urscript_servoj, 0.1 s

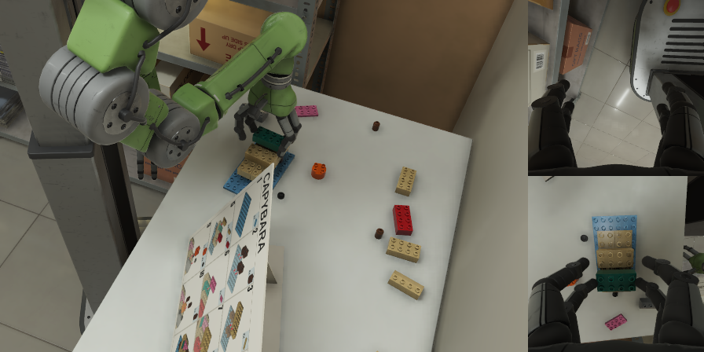R joints -46 -43 65 75 130 132 30, 264 -20 896, -7 -11 -99, -84 54 0, 74, tips 18 -45 146, 18 45 146, -18 37 147, -18 -37 147. L joints -20 -17 -8 32 153 16 -52, -25 261 525, -8 13 -99, 0 -99 -13, 126, tips 18 74 147, 18 -74 147, -18 -74 147, -18 74 147. Torso joints 823. Base. Camera 135 -825 1815, 10 61 -79, 99 -8 6
servoj([-0.7946, -0.7499, 1.1295, 1.3156, 2.2662, 2.3090, 0.5187]) # right
rq_move(105) # right
set_thumb([0.018, -0.045, 0.146]) # right
set_index([0.018, 0.045, 0.146]) # right
set_middle([-0.018, 0.037, 0.147]) # right
set_ring([-0.018, -0.037, 0.147]) # right
servoj([-0.3507, -0.2971, -0.1469, 0.5525, 2.6750, 0.2803, -0.8996]) # left
rq_move(0) # left
set_thumb([0.018, 0.074, 0.147]) # left
set_index([0.018, -0.074, 0.147]) # left
set_middle([-0.018, -0.074, 0.147]) # left
set_ring([-0.018, 0.074, 0.147]) # left
set_torso([0.823])
set_base([0.000, 0.000, 0.0000])

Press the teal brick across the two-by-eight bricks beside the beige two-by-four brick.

servoj([-0.7994, -0.7378, 1.0936, 1.3218, 2.2858, 2.2698, 0.5494]) # right
rq_move(104) # right
set_middle([-0.018, 0.022, 0.145]) # right
set_ring([-0.018, -0.022, 0.145]) # right
